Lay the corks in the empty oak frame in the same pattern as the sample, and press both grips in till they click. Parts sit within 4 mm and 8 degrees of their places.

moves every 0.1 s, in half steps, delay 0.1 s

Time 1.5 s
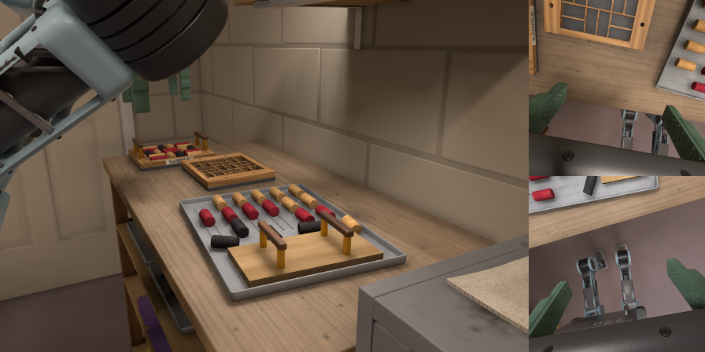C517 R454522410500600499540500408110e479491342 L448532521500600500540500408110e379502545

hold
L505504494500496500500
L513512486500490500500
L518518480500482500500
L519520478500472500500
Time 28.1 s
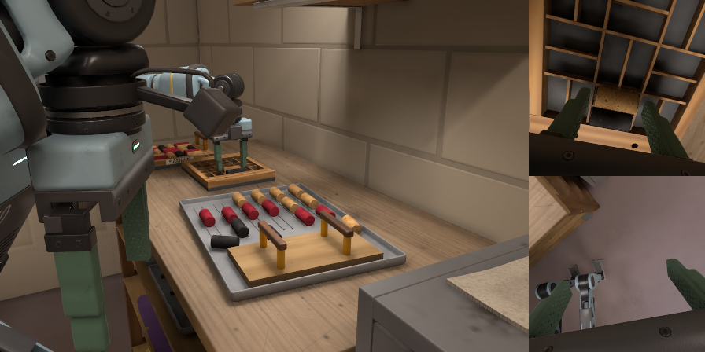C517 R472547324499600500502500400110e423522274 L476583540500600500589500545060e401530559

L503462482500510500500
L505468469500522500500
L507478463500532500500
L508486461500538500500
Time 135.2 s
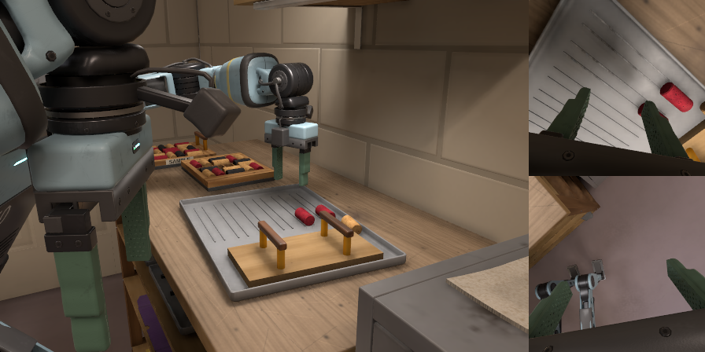C517 R472547325499600500502500400110e423522274 L517574478500600500568500427060e457524523

L554500438500538500500
L554502438500538497500
L556502439500538497500
L556502439500538500500
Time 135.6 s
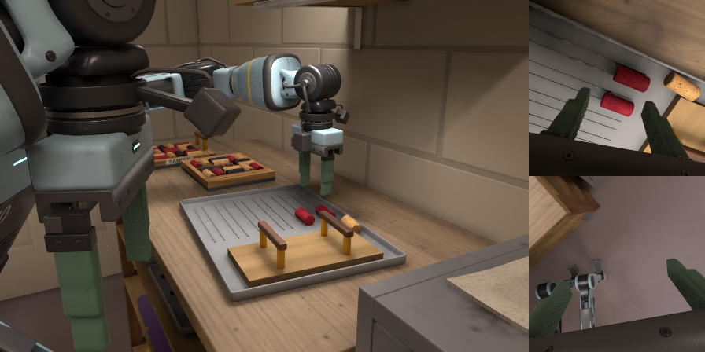C517 R472547324499600500502500400110e423522274 L527574466500600500548500412060e464524510

L552504441500532500500
L548508446501522498500
L536510460501512498500
L523512475
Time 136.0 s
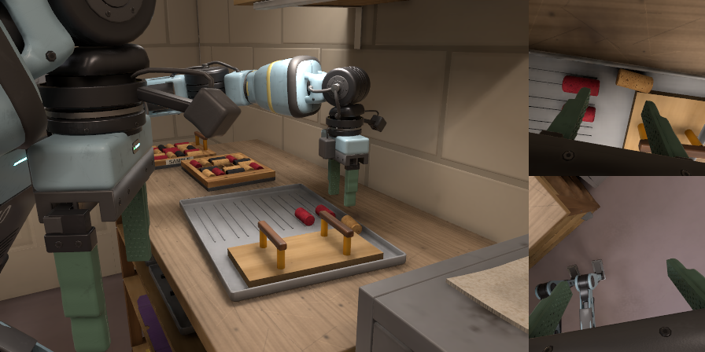C517 R472547324499600500502500400110e423522274 L539575452499600500525500403060e471526485

L511508491
hold
hold
hold
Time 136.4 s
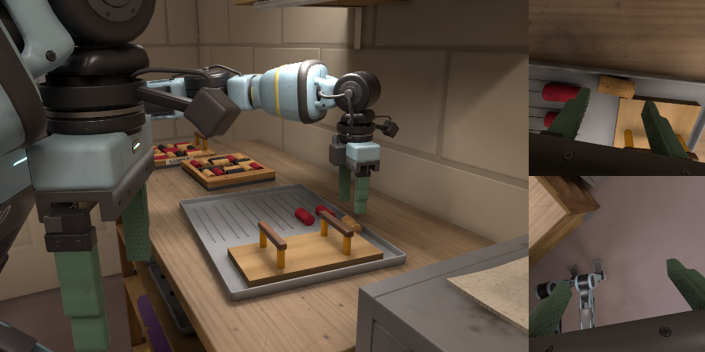C517 R472547324499600500502500400110e423522274 L541576450500600500524500403060e472527482

L502520501500502500500
L502540501500504500500
L500544503
L500532503
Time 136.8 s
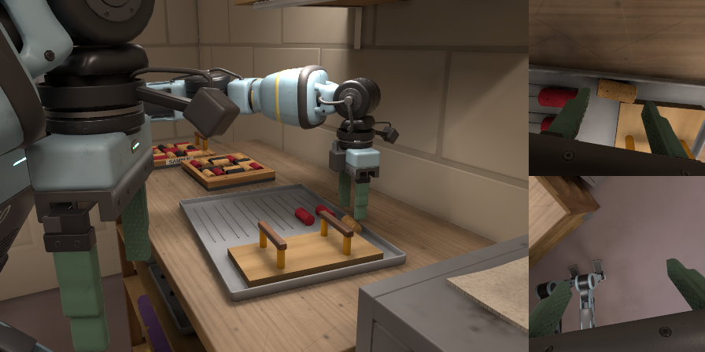C517 R472547324499600500502500400110e423522274 L542582450500600500523500403060e472530482

L500518500
hold
hold
hold
